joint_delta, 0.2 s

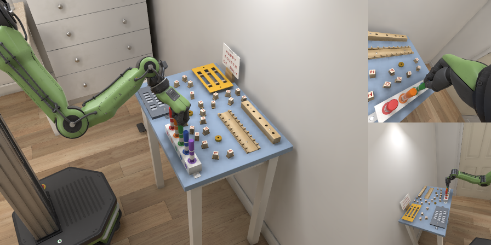R joints 13 33 101 -97 62, 492 -427 155, 0 0 -100, 43 -90 0, 0, tips 15 41 124, 24 48 125, 6 48 124, -10 42 60. Torso joints 776. Base. Camera 102 -1155 927, 35 64 -69, 85 -52 -4

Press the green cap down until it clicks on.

R517523471474551501t501509497i499498499m500499499r500500500 B500500500
